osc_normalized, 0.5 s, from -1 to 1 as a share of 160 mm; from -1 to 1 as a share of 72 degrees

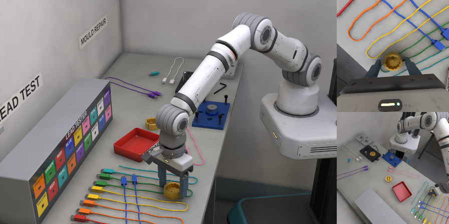R 573 432 24, -1 -1 -100, 64 -76 0, 68. Camera 700 1520 881, -9 -87 -49, -99 11 -1

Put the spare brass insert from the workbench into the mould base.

[0.000, 0.007, -0.002, 0.000, 0.000, 0.000, 0.26]
